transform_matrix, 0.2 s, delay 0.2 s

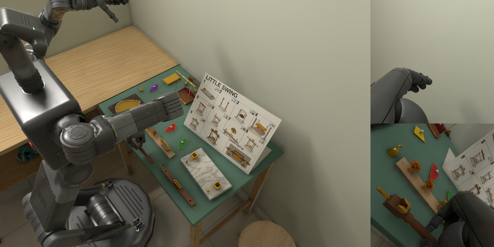R 258 -79 59, 1 -31 -95, 100 2 0, 5, tips 16 29 125, 16 54 126, 6 45 64, -10 42 57, -22 41 52. L 427 184 563, 57 -60 -56, -80 -55 -23, 96, tips 15 12 123, 21 -106 124, 4 -106 125, -13 -107 122, -28 -104 102. Base. Camera -53 -772 1110, 41 48 -77, 76 -65 0
right matrix: -0.015 1.000 0.008 0.258 0.952 0.016 -0.306 -0.079 -0.306 0.003 -0.952 0.059; gripper: 0.005; thumb: 0.016 0.029 0.125; index: 0.016 0.054 0.126; middle: 0.006 0.045 0.064; ring: -0.010 0.042 0.057; little: -0.022 0.041 0.052
left matrix: 0.172 -0.801 0.573 0.427 -0.582 -0.552 -0.597 0.184 0.795 -0.231 -0.562 0.563; gripper: 0.096; thumb: 0.015 0.012 0.123; index: 0.021 -0.106 0.124; middle: 0.004 -0.106 0.125; ring: -0.013 -0.107 0.122; little: -0.028 -0.104 0.102
base: 0.000 0.000 0.000

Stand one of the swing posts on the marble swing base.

right matrix: -0.009 1.000 0.006 0.266 0.961 0.010 -0.277 -0.081 -0.277 0.003 -0.961 0.082; gripper: 0.000; thumb: 0.017 0.037 0.123; index: 0.018 0.048 0.124; ring: -0.011 0.042 0.057; little: -0.021 0.040 0.052
left matrix: 0.171 -0.801 0.574 0.427 -0.584 -0.552 -0.596 0.185 0.794 -0.233 -0.562 0.563
